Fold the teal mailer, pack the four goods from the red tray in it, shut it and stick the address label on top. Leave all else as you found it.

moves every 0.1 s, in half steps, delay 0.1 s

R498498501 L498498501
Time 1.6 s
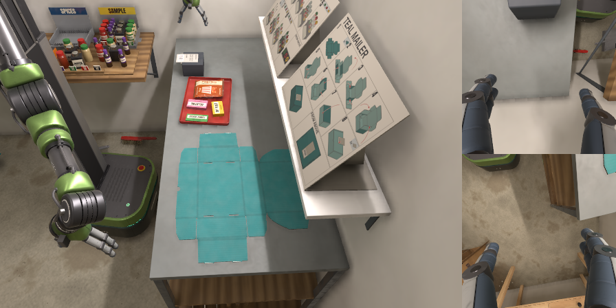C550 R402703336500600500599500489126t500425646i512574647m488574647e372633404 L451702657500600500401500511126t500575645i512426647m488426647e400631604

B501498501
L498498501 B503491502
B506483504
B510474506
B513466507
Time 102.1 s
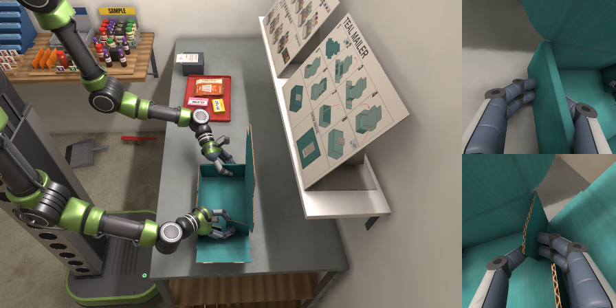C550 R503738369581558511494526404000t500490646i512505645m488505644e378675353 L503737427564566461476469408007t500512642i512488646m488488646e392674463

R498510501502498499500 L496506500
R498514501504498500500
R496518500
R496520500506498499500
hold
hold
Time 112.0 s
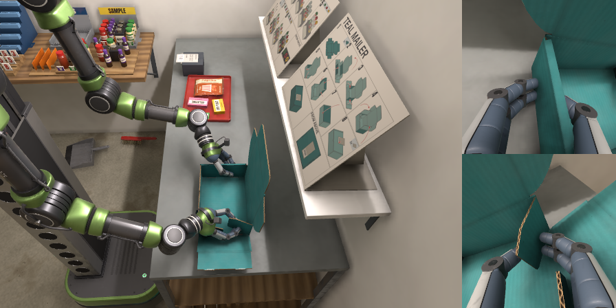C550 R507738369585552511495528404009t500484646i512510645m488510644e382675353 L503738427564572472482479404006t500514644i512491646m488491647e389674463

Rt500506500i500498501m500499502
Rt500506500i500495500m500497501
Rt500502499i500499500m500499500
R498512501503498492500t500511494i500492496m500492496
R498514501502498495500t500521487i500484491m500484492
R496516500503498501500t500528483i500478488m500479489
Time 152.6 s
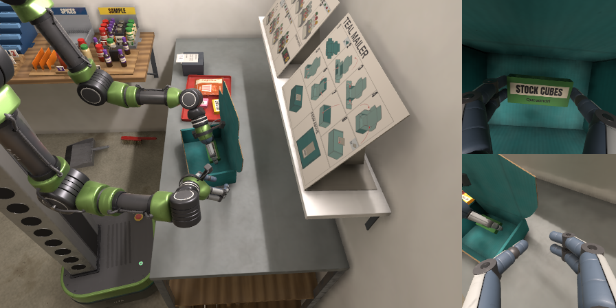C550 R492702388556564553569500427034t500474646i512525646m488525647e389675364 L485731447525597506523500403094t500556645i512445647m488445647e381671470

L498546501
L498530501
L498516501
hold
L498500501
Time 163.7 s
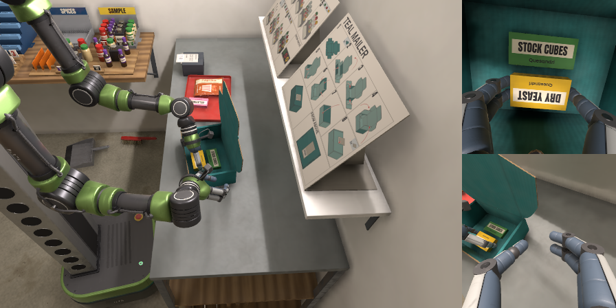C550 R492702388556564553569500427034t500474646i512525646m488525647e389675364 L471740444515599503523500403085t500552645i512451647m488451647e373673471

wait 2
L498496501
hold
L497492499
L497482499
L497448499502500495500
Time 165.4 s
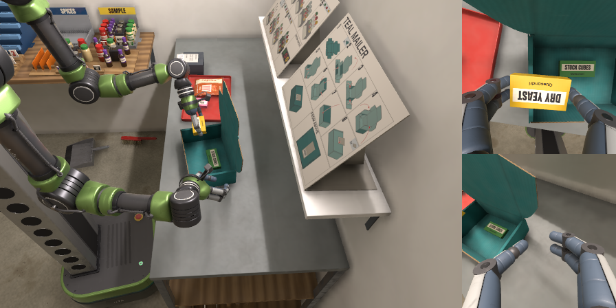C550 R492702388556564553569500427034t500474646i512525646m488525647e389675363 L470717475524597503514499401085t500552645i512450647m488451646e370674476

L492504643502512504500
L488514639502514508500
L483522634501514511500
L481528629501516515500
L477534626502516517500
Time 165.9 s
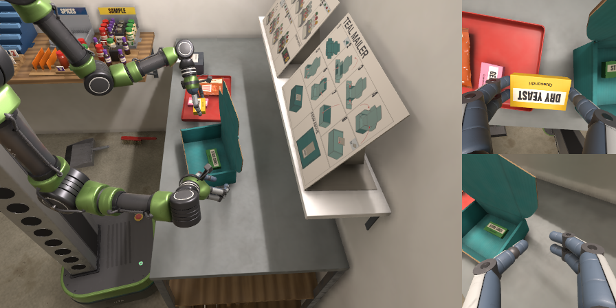C550 R492702388556564553569500427034t500474646i512525646m488525647e389675363 L469719506521598501504500400085t500552645i512450647m488451646e379671485

L476536625502516517500
L478538619502514517500
L483544590502510513500
L489548553502506508500
L492536520
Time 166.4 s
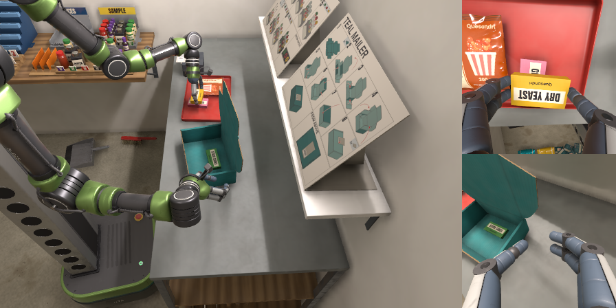C550 R492702388556564553569500427034t500474646i512525646m488525647e389675364 L464728533509600499492500400085t500552645i512450647m488451646e391664500

hold
L497502499
hold
hold
hold
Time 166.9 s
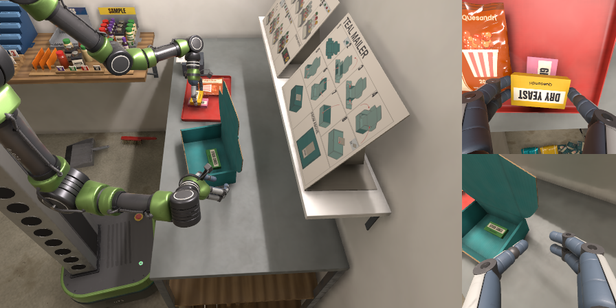C550 R492702388556564553569500427034t500474646i512525646m488525647e389675364 L463733535507600500491500400085t500552645i512450647m488451646e392662502

hold
L499498498
L501496497
hold
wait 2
L499466476501496497500
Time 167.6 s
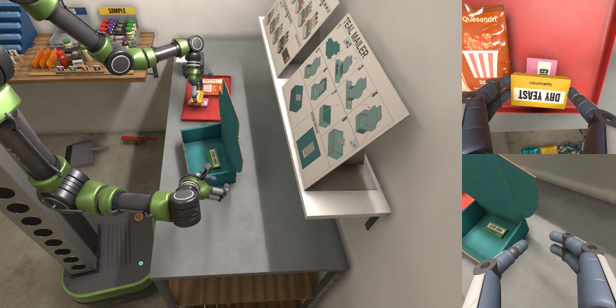C550 R492702388556564553569500427034t500474646i512525646m488525647e389675364 L464733535507600500491500400085t500552645i512450647m488451646e393662502

L499438449503494492500
L495428411501490488500
L490440384498488487500
L487452365497486486500
L488460358498486483500
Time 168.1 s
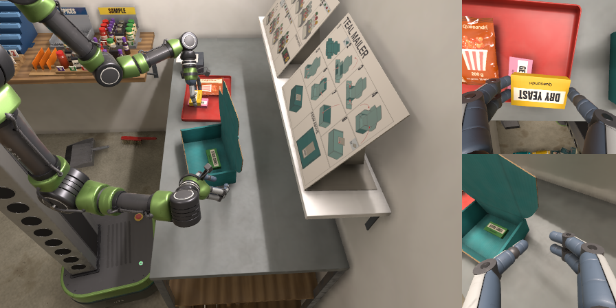C550 R492702388556564553569500427034t500474646i512525646m488525647e389675364 L463721519514599501498501400085t500552645i512450647m488451646e384668493

L492466356499484485500
L498474355498484487500
L507482355497486495500
L514492356497486499500
L521498357497488504500
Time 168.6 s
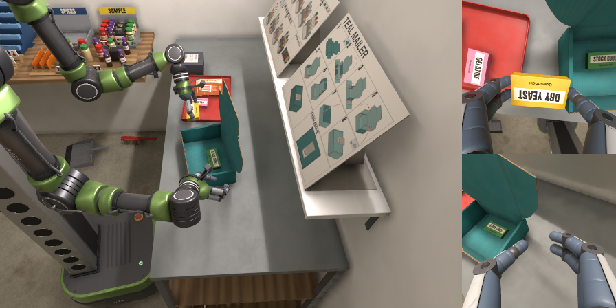C550 R492702388556564553569500427034t500474646i512525646m488525647e389675363 L463715488522598503510501400085t500552645i512450647m488451646e369674478

L523502356498488505500
L524502358498488505500
L522506358496488506500
L520516368496488505500
L517534384497490504500
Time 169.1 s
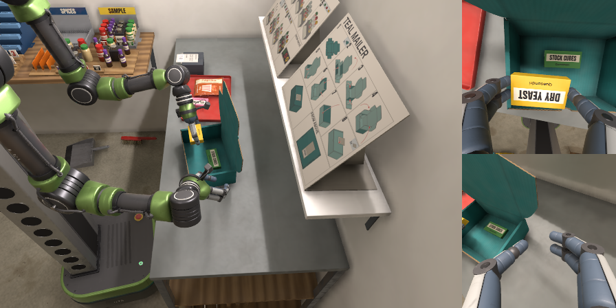C550 R492702388556564553569500427034t500474646i512525646m488525647e389675364 L469716456517598504519501402085t500552645i512450647m488451646e370674473

L513562424
L506588463
L500598491
L496592502
L497570504
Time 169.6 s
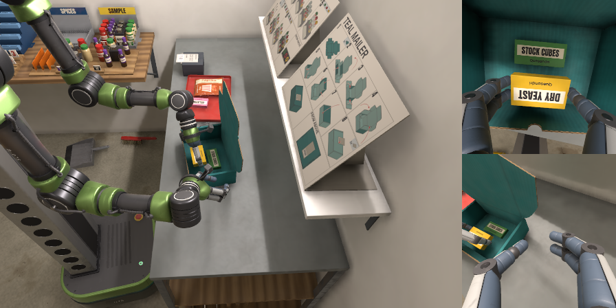C550 R492702388556564553569500427034t500474646i512525646m488525647e389675364 L471732443515599504523501403085t500552645i512450647m488451646e373673470

L497546504
L498522501
hold
hold
hold
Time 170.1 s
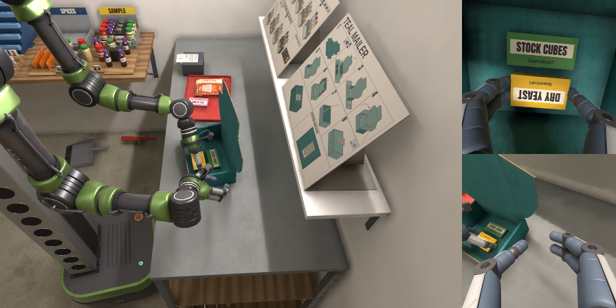C550 R492702388556564553569500427034t500474646i512525646m488525647e389675364 L471740443516599504522500403085t500552645i512450647m488451646e373673470

Lt500495500i500504500m500504500
L498498501t500499500i500500501m500500501
L498494501t500502500i500498500m500498500
L498484501t500503500i500497500m500497500
L498456501t500504500i500497500m500497500
L498432501t500507500i500493500m500492500
L498440501t500505500
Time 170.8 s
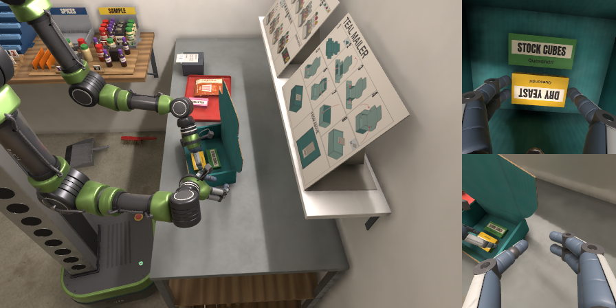C550 R492702388556564553569500427034t500474646i512525646m488525647e389675363 L471737443516599504523500403091t500555645i512448647m488448646e373673470

hold
Lm500498500
L498498501
hold
hold
hold
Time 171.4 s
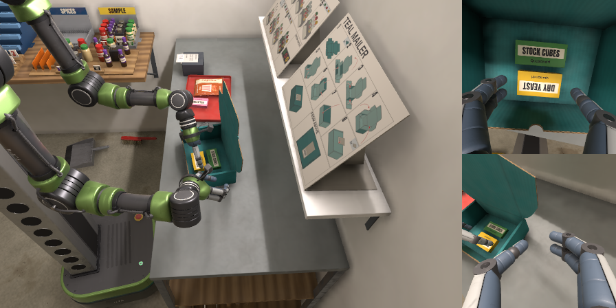C550 R492702388556564553569500427034t500474646i512525646m488525647e389675363 L471730443516599504523500403102t500560645i512442647m488441646e372673471

hold
hold
L496498502
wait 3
L497458508501500493500t500495500i500503500m500506501
L497422524502500486500t500487500i500511500m500514501
L495420565502504486500
L494448606502508490500t500495500i500511500m500510500
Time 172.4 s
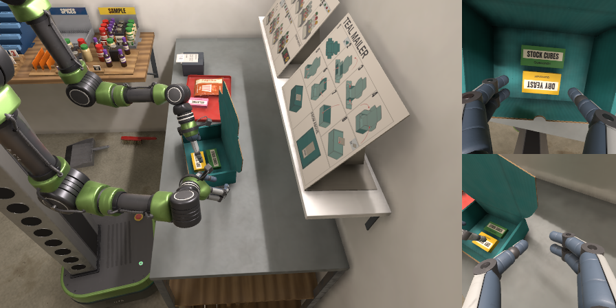C550 R492702388556564553569500427034t500474646i512525646m488525647e389675364 L471722446521598504522500403088t500553645i512447647m488448647e370674471

L496476637503510496500t500495500i500504500
L497490648502512499500t500499500i500499500m500500499
L499494651500512500500t500494500i500501500m500502500
L498496649500512500500t500498500i500502500m500501500
L495498649501512502500t500496500m500503500
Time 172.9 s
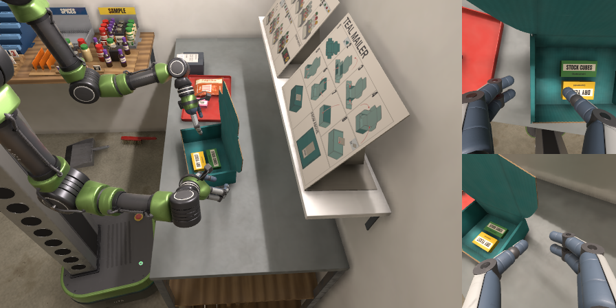C550 R492702388556564553569500427034t500474646i512525646m488525647e389675363 L470717476524597502514499401075t500546645i512453647m488455646e369674475

L492502648502514504500t500501500m500501500
L488512643502514508500
L483522639501516511500t500501500m500499500
L481530633501516515500
L477534631502516517500
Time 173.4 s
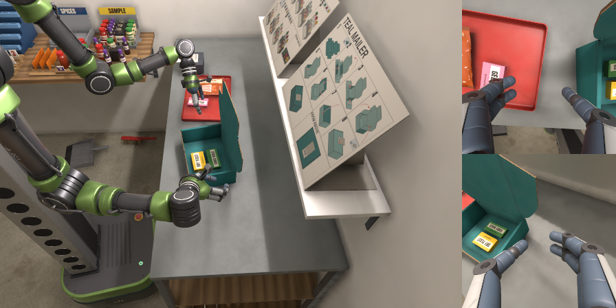C550 R492702388556564553569500427034t500474646i512525646m488525647e389675363 L468720508520598500503499400073t500546645i512455647m488456646e379671485

L476538629503516519500
L477540622502514517500
L482546592500512513500
L488550556
L491536522502504504500
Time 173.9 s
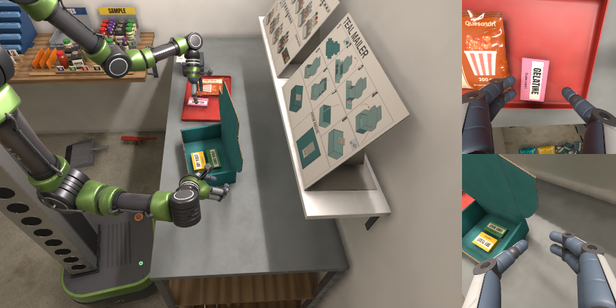C550 R492702388556564553569500427034t500474646i512525646m488525647e389675364 L464729533508600498492499400073t500546645i512455647m488456646e391664500

L496518506
L497502499503500501500
hold
hold
hold
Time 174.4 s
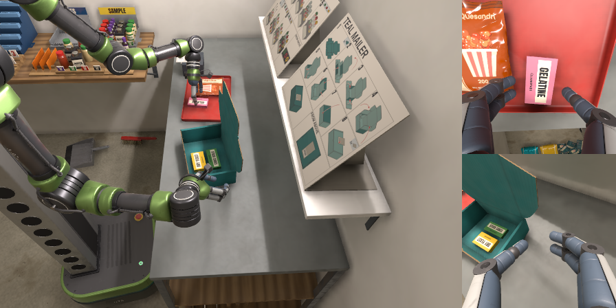C550 R492702388556564553569500427034t500474646i512525646m488525647e389675364 L463733535507600499491500400073t500546645i512455647m488456646e393662502

hold
L499498498
L501498497
hold
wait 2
L499510498t500497500i500504500m500503500
